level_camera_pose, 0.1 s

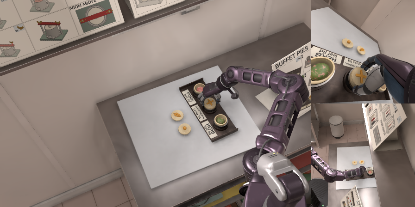R 122 1311 880, 0 100 0, -100 0 2, 50, tips 12 7 105, 20 69 105, 6 70 106, -8 35 50, -18 35 45. Base. Camera 1374, -7 83 56, 100 9 0
R531828470500600500400500502050t500500500i500500500m500500500r500500500l500500500 B500500500

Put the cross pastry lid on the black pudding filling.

R530826470500600500400500502072t501489500i500511500m500511500r500500503l500500502
